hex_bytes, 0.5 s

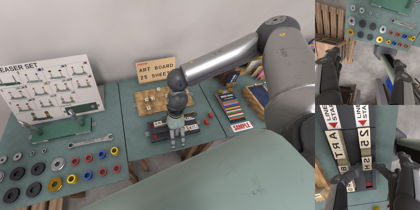R 76 651 288, 2 100 -8, 23 -8 -97, 17, tips 0 -19 144, 23 78 145, 0 15 146, -23 78 145. L -523 334 26, 0 100 0, 92 0 39, 126, tips 0 76 145, 23 -74 147, 0 -74 147, -23 -74 147. Base. Head -23 56. Camera 1510, 0 83 56, 100 0 0

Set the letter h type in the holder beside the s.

80F8077FB800800800D9680077B8268008008008008AF83E800800800800800800800800800000800800800800800800800800800800800800800800800800800
